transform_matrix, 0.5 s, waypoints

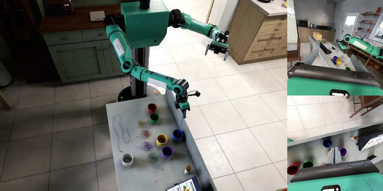R 814 69 267, 33 14 -93, 95 -5 32, 2. L 540 356 467, 79 -61 -7, -61 -79 3, 110. Camera 1403 -351 1228, -63 17 -76, 24 97 2
right matrix: 0.000 0.945 0.326 0.814 0.989 -0.049 0.142 0.069 0.150 0.322 -0.935 0.267; gripper: 0.002
left matrix: 0.072 -0.610 0.789 0.540 -0.022 -0.792 -0.611 0.356 0.997 0.027 -0.071 0.467; gripper: 0.110

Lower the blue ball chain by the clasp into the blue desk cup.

right matrix: 0.000 0.947 0.320 0.814 0.989 -0.048 0.140 0.068 0.148 0.317 -0.937 0.140; gripper: 0.000
left matrix: 0.071 -0.610 0.789 0.540 -0.023 -0.792 -0.611 0.356 0.997 0.025 -0.070 0.467
